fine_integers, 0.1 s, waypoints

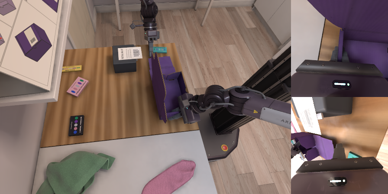R 436 -272 20, 0 62 -78, 3 -78 -62, 0. L 404 88 24, 58 -4 -82, 4 -100 8, 9. Base. Camera 569 315 668, -9 -46 -88, -99 13 4
43591,-27219,1999,-24705,-414,-129,0,40355,8790,2423,29325,897,9275,908,0,0,0

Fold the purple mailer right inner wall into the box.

43027,-27076,1735,-24541,-509,154,24,40427,8650,2225,29317,873,9204,0,11,-2,-3
